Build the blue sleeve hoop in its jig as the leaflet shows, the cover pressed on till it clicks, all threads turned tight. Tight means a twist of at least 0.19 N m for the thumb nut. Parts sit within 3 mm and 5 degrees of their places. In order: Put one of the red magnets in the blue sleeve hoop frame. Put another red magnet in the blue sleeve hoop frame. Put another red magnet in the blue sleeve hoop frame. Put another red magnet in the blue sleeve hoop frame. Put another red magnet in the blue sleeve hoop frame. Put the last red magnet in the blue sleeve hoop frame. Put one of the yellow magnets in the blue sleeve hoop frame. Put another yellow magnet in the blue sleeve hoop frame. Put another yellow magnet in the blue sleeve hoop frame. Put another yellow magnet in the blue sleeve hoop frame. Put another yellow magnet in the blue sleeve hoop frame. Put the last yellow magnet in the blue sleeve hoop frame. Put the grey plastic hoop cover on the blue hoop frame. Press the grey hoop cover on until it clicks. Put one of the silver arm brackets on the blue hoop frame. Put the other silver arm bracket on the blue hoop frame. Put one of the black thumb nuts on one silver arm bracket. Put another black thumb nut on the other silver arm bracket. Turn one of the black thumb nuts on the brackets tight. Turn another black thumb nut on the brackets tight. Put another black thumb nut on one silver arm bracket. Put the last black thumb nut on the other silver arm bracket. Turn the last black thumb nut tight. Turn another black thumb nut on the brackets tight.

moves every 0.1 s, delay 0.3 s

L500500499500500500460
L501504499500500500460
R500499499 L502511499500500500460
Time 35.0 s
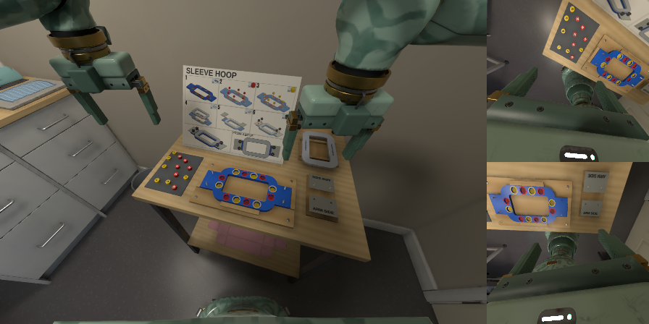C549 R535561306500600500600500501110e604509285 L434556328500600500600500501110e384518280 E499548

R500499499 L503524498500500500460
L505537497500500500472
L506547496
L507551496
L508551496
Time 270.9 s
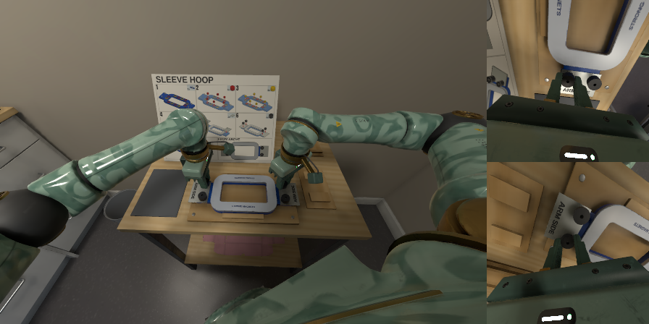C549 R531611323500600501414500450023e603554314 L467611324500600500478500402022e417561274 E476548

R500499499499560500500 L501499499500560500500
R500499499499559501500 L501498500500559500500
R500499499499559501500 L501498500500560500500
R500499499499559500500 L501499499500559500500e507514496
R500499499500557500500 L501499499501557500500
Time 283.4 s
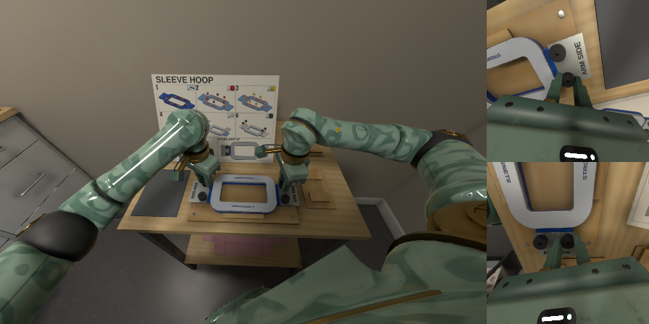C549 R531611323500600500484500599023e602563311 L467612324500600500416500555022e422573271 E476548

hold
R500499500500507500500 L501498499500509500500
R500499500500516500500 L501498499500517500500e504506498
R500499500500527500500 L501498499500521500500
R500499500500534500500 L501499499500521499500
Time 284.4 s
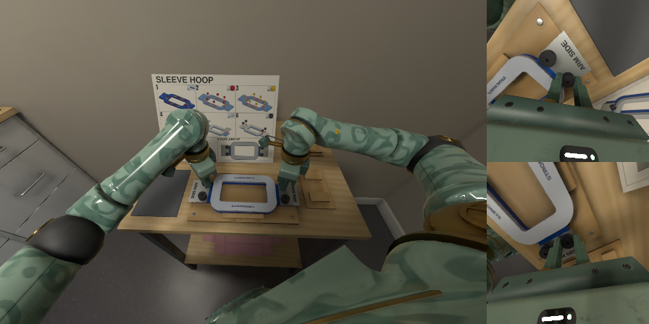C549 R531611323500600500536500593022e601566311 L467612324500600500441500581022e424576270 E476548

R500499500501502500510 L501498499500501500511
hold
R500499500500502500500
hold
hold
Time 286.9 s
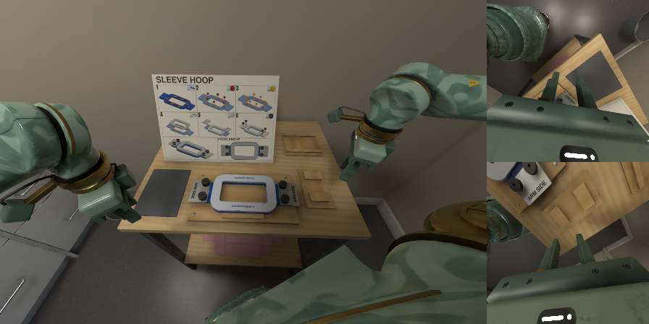C549 R568589317500600500544500590032e627525278 L436589289500600500442500582033e381554248 E476548

hold
hold
R500500499
hold
hold
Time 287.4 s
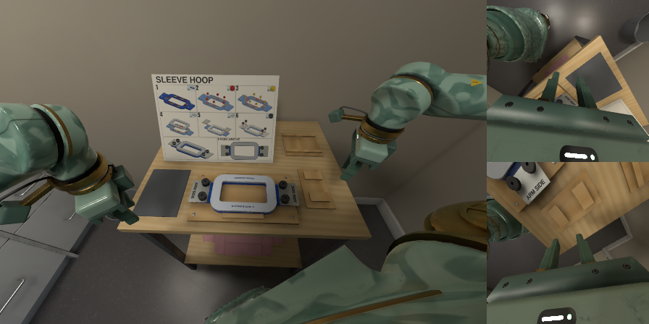C549 R568589317500600500544500590032e627525277 L435589289500600500442500582033e380554247 E476548

hold
hold
hold
hold
hold
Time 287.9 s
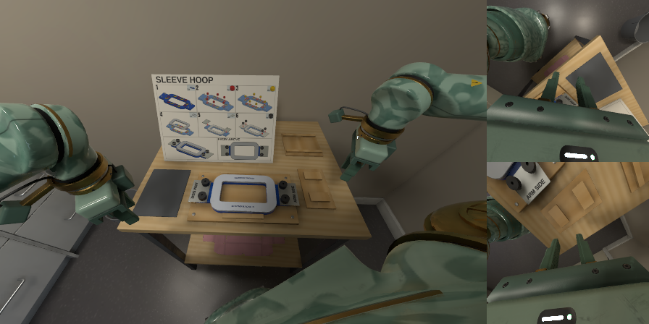C549 R568589317500600500544500590032e627525277 L436589289500600500442500582033e380554247 E476548

done
